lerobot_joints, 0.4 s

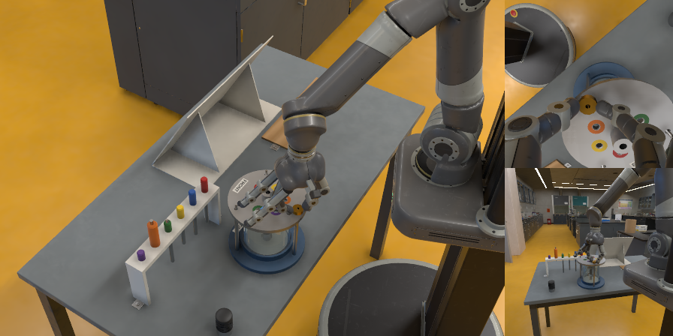R joints 16 4 43 133 -18 51 -10, 386 160 207, 0 0 -100, 90 44 0, 21, tips 0 -25 176, 30 125 156, 0 19 178, -30 125 157. Torso joints 750. Base. Camera 291 1197 1431, 13 -67 -73, -98 -19 0
{"j1.pos": 15.9, "j2.pos": 4.4, "j3.pos": 43.1, "j4.pos": 132.8, "j5.pos": -17.6, "j6.pos": 51.3, "j7.pos": -9.7, "grip.pos": 14, "thumb_x.pos": 0.0, "thumb_y.pos": -24.5, "thumb_z.pos": 176.0, "index_x.pos": 30.3, "index_y.pos": 125.2, "index_z.pos": 156.5, "middle_x.pos": 0.0, "middle_y.pos": 19.5, "middle_z.pos": 177.9, "ring_x.pos": -30.3, "ring_y.pos": 125.1, "ring_z.pos": 156.6, "t1.pos": 749.6, "forward.pos": 0.0, "left.pos": 0.0, "turn_left.pos": 0.0}

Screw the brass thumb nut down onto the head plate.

{"j1.pos": 12.2, "j2.pos": 4.0, "j3.pos": 38.9, "j4.pos": 133.0, "j5.pos": -16.9, "j6.pos": 51.1, "j7.pos": 34.0, "grip.pos": 4, "thumb_x.pos": 0.0, "thumb_y.pos": -13.8, "thumb_z.pos": 172.6, "index_x.pos": 30.3, "index_y.pos": 128.1, "index_z.pos": 153.5, "middle_x.pos": 0.0, "middle_y.pos": 6.8, "middle_z.pos": 173.8, "ring_x.pos": -30.3, "ring_y.pos": 127.6, "ring_z.pos": 154.0, "t1.pos": 749.6, "forward.pos": 0.0, "left.pos": 0.0, "turn_left.pos": 0.0}
